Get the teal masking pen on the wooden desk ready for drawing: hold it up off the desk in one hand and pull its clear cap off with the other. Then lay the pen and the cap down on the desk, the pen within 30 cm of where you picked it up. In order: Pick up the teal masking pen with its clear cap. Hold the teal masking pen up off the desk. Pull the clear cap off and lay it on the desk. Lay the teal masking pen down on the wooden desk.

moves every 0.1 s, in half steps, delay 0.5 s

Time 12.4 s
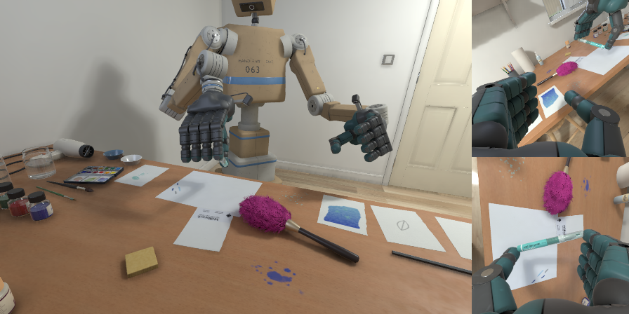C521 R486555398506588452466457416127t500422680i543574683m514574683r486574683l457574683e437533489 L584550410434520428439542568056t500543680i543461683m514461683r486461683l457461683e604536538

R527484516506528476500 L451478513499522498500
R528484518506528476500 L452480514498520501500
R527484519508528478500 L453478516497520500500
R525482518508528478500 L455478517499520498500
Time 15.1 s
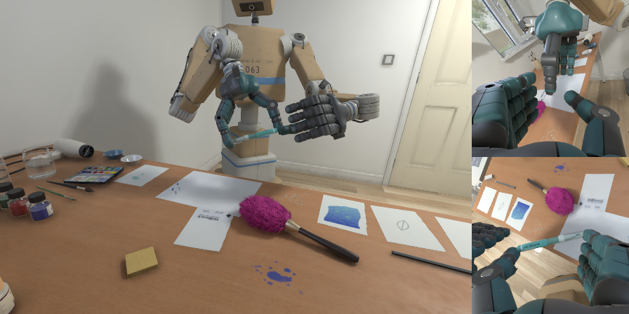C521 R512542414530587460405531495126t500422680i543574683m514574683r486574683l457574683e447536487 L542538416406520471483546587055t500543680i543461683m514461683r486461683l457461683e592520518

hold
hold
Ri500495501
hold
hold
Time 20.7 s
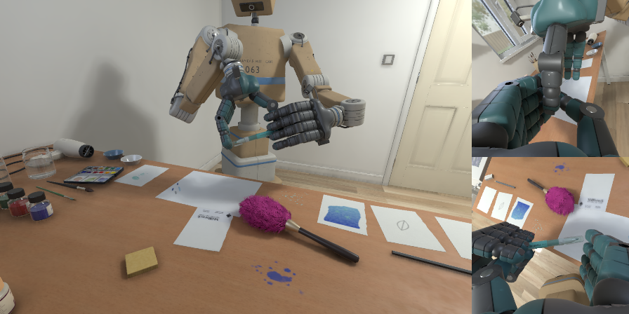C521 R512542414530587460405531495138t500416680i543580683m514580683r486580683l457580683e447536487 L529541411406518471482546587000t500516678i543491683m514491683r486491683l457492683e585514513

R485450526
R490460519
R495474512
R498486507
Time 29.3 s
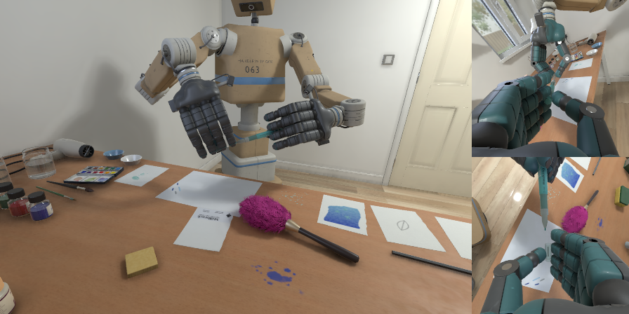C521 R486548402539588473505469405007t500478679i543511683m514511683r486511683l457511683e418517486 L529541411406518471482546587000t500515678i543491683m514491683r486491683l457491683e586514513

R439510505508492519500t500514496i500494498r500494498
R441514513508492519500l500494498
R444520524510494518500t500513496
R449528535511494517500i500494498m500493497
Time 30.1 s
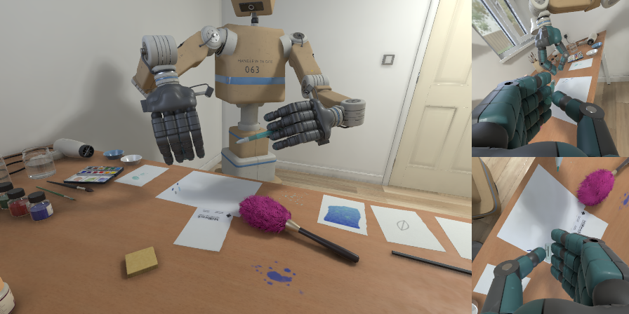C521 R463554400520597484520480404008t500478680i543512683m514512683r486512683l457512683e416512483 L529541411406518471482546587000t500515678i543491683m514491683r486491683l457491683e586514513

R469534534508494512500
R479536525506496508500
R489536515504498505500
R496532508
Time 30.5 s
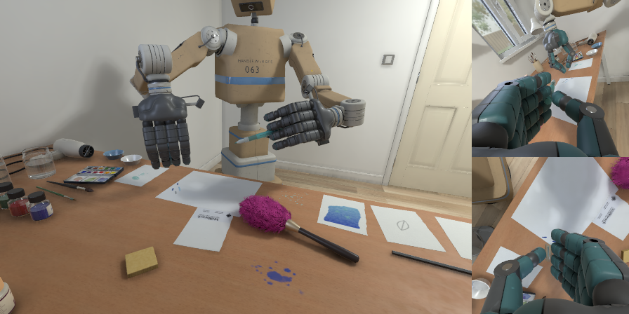C521 R452561408509599493527491404008t500478680i543512683m514512683r486512683l457512683e413513487 L529541411406518471482546587000t500515678i543491683m514491683r486491683l457491683e586514513

R500524506
R500516503
R500508503
R500502503
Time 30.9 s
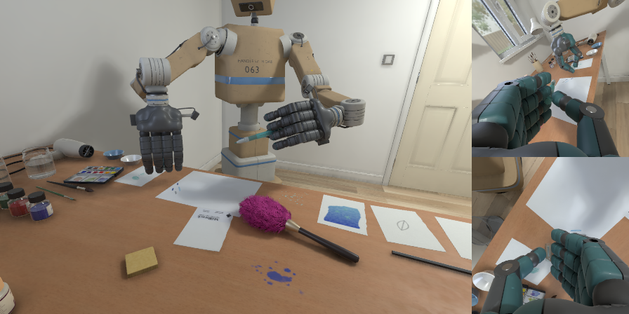C521 R445569415501600499532499405008t500478680i543512683m514512683r486512683l457512683e412516491 L529541411406518471482546587000t500515678i543491683m514491683r486491683l457491683e586514513

hold
hold
hold
R500496503t500506498i500497499m500497499r500497499l500497499
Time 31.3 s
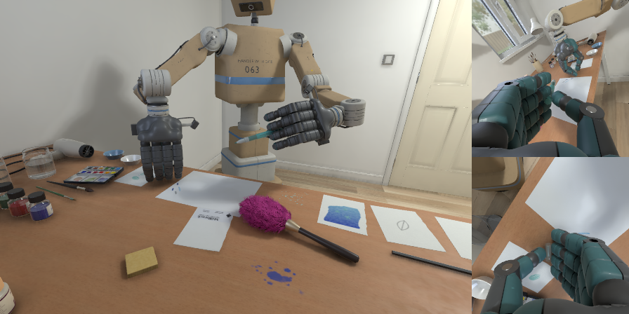C521 R444576416500600500532500405008t500478680i543512683m514512683r486512683l457512683e413519493 L529541411406518471482546587000t500515678i543491683m514491683r486491683l457491683e586514513

Rt500501500i500501500m500501500r500501500l500501500
R497496503t500499500
Rt500498500i500501500m500501500r500502500l500501500
R497496503t500498500i500502500m500502500r500502500l500502500
R497494503t500497500i500503500m500503500r500503500l500503500
R498486501t500491500i500512500m500512500r500513500l500512500
R503476500t500486500i500516500m500516500r500516500l500516500
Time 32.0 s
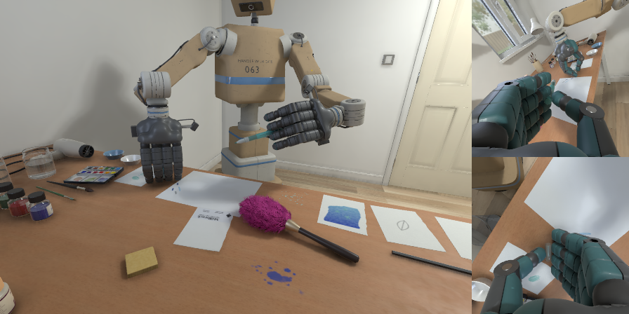C521 R444577416500600500532500405010t500477680i543513684m514513684r486513684l457513684e413520493 L529541411406518471482546587000t500515678i543491683m514491683r486491683l457491683e586514513

R508460501t500490500
R516446500499502498500t500496500
R533438496496502495500
R548434491493502495500
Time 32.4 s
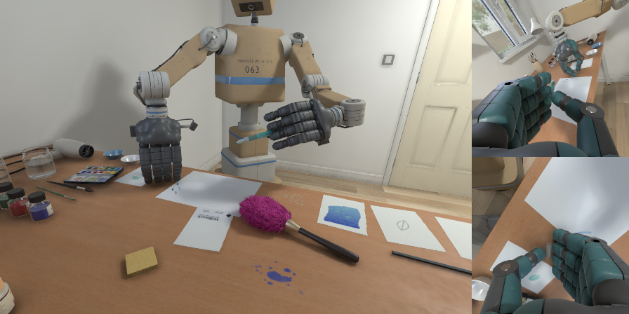C521 R443577416500600500532500405016t500474681i543516684m514516684r486516684l457516684e413519493 L529541411406518471482546587000t500515678i543491683m514491683r486491683l457491683e586514513

R563434488492504494500
R572434486492504491500
R578434487491504489500
R579434491488504489500
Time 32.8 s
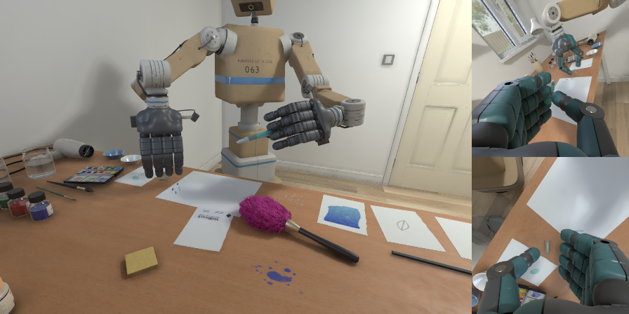C521 R445568415501600499531499405040t500465681i543531684m514531684r486531684l457531684e412516491 L529541411406518471482546587000t500515678i543491683m514491683r486491683l457491683e586514513

R581436494488506489500
R584440497488506486500
R587448497488504486500
R589456500487504485500
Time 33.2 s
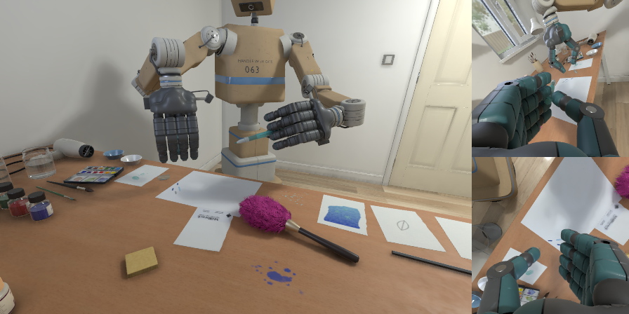C521 R460554412506600493529491405040t500465681i543531684m514531684r486531684l457531684e415514486 L529541411406518471482546587000t500515678i543491683m514491683r486491683l457491683e586514513

R592460504486506483500
R590464505487506482500
R579468507490506485500
R565472505491504486500
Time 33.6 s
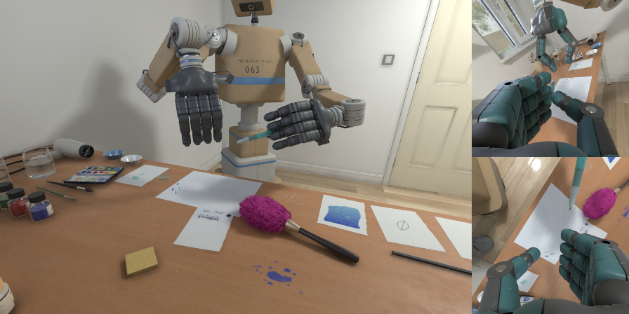C521 R477542410514598484523481405040t500465681i543531684m514531684r486531684l457531684e422514480 L529541411406518471482546587000t500515678i543491683m514491683r486491683l457491683e586514513

R544478505494502490500
R522486505498502494500
R510492505
R503494503499500498500
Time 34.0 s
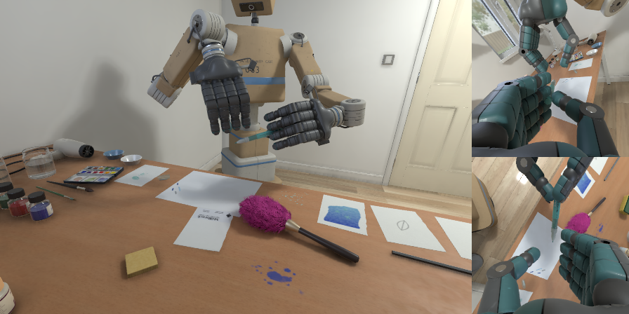C521 R497534410524593474517470406040t500465681i543531684m514531684r486531684l457531684e432518477 L529541411406518471482546587000t500515678i543491683m514491683r486491683l457491683e586514513

hold
hold
R504504502t500504500i500496500m500496500r500496500l500496500
R506514498t500506500i500494500m500494500r500494500l500494500
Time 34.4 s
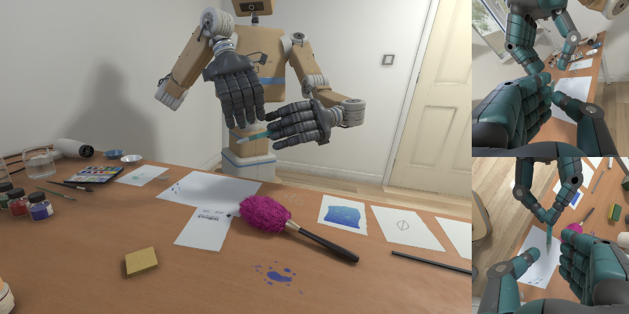C521 R505531411529591471512466407040t500465681i543531684m514531684r486531684l457531684e439521476 L529541411406518471482546587000t500515678i543491683m514491683r486491683l457491683e585514513

R508526494502502499500i500494500m500494500r500494500l500494500
R511532491t500506500i500494500m500494500r500494500l500494500
R514536491499502498500t500506500i500494500m500494500r500494500l500494500
R512532492499502498500t500506500i500494500m500494500r500494500l500494500
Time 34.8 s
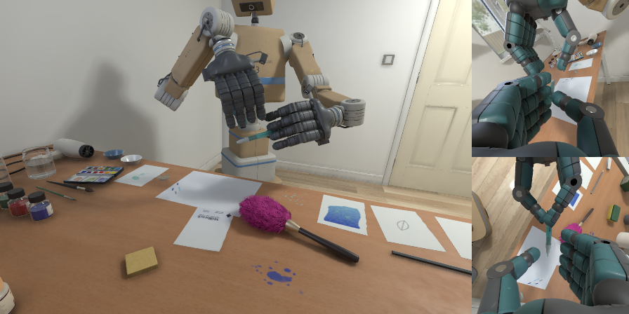C521 R505531411530591470512465407040t500465681i543531684m514531684r486531684l457531684e439521476 L529541411406518471482546587000t500515678i543491683m514491683r486491683l457491683e585514513

R506522495499502498500t500506500i500494500m500494500r500494500l500494500
R504510499t500506500i500494500m500494500r500494500l500494500
R501502502t500506500i500494500m500494500r500494500l500494500
Rt500502500i500494500m500494500r500494500l500494500
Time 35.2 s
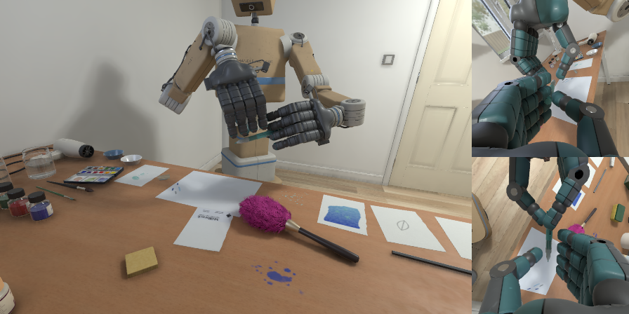C521 R507537408530591471511466407027t500471681i543524684m514524684r486524684l457524684e442524477 L529541411406518470482546587000t500515678i543491683m514491683r486491683l457491683e585514513

Rt500500499i500499500m500499500r500494500l500494500
Rt500500499r500499499l500493499
Rt500508497i500496498m500496498r500496498l500496498
R503496503500500500500t500522492i500491496m500491496r500491496l500490496
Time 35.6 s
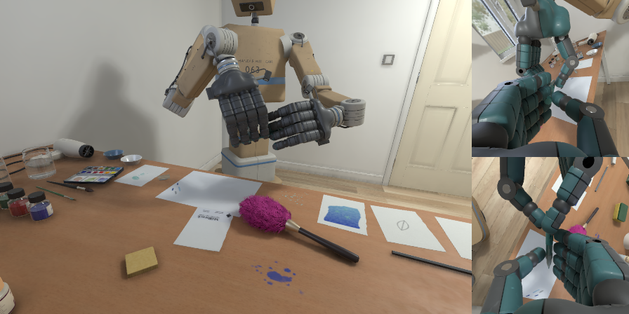C521 R509542407531590470510466407013t500477681i543516684m514516684r486516684l457516684e444528480 L529541411406518470482546587000t500515678i543491683m514491683r486491683l457491683e585514513

Rt500532485i500486494m500486494r500486494l500486494
R501496504t500534482i500485493m500485493r500485493l500484493
Ri500484493m500484493r500484493 Lt500479490i500510496m500510496r500510496l500510496
Lt500476488i500511495m500512495r500511495l500511495
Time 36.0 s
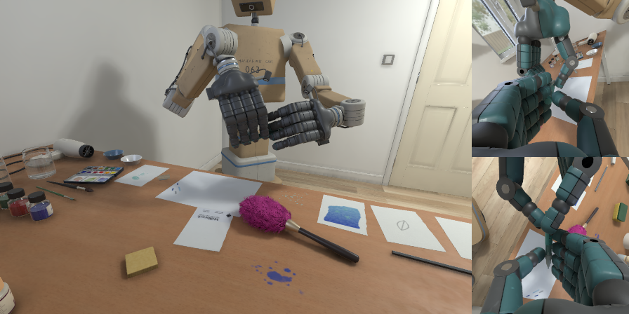C521 R509542407531590470510465407011t500476681i543514684m514514684r486514684l457514684e444528480 L529541411406518470482546587000t500515678i543491683m514491683r486491683l457491683e585514513

Rt500532483 Lt500473485i500513494m500513494r500513494l500513494
hold
hold
R500496503t500529486i500486494m500486494r500486494l500486494 L499494508t500477488i500509495m500510495r500509495l500509495
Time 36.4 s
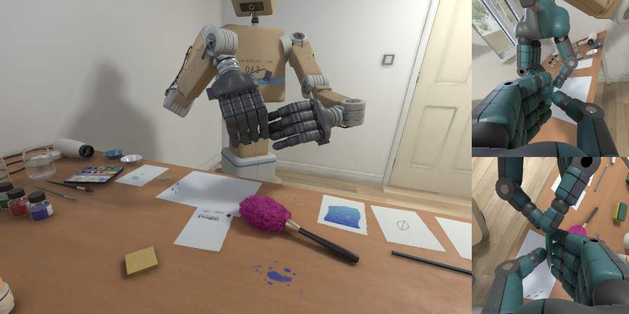C521 R509542407531590470509466407007t500480680i543513684m514513684r486513684l457513684e444528480 L529541411406518470482546587000t500516678i543491683m514491683r486491683l457491683e585514513

R498498504t500527488i500487495m500487495l500487495 L498494510t500493496i500497499m500497499r500497499l500497499
R497498503t500525489i500488495r500487495l500488495 L496494508t500512502i500482501m500485501r500485501l500482501
Rt500524489m500488495r500488495 L496494508t500519503i500481501l500481501
R497496503t500523490l500489495 L498492507t500522503i500482501m500485501r500484501l500482501
R497496503t500522490i500489495m500489495 L496494508t500515502m500489500r500489500
Rt500522491l500489496 L496494508t500507501i500494500l500494500
R497496503r500489496 Lt500502500
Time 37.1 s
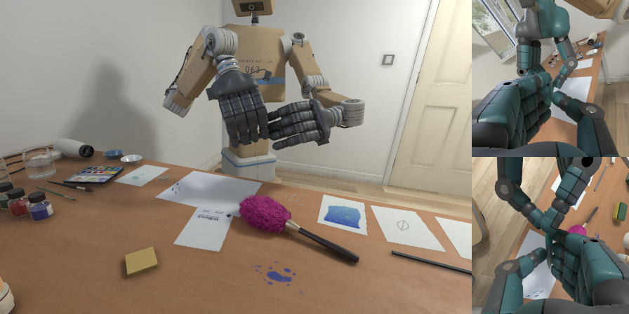C521 R509542407531590470509465407007t500480680i543513684m514513684r486513684l457513684e444528480 L529541411406518470482546587001t500515677i543489682m514489682r486489682l457489682e585514513

R493498501 Lm500499500r500499500
R487500498t500521491i500489496l500490496 L503494510
R477504491501502502500m500489496 L506494510
R465510483503504503500 L509494511
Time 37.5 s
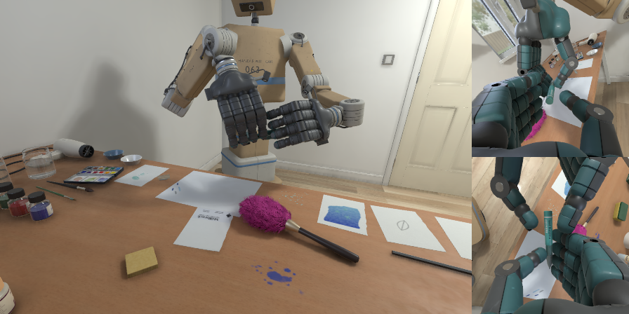C521 R508543407531590470510466407007t500479680i543513684m514513684r486513684l457513684e443528480 L528541411406518470482546587038t500534680i543470683m514470683r486470683l457470683e585514513

R452516468504508505500 L510492512
R441520455508514506500 L513492512
R434522446509518508500 L516492513
R428526443511520509500 L519490513
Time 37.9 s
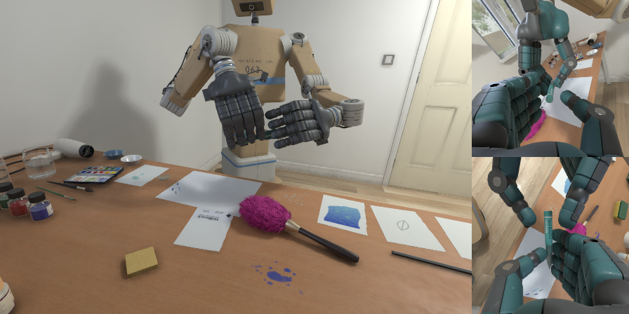C521 R506543406531590470510466407008t500479680i543513684m514513684r486513684l457513684e441527480 L528541411406518471482546587040t500535680i543469683m514469683r486469683l457469683e585514513

R422528445512522511500 L522490513
R416528450513522512500 L522490513
R411526457513522512500 L522490513
R408526465515524511500 L523490515
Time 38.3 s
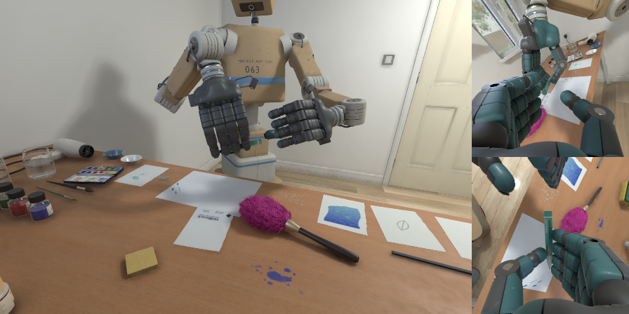C521 R494548398525593473504471404008t500479680i543513684m514513684r486513684l457513684e437524479 L531541412406518470482546587040t500535680i543469683m514469683r486469683l457469683e586515514

R406526475515524511500 L523490515
R405528483515522511500 L522490513
R410528495516522510500 L520490512
R417530504515520508500 L519492513
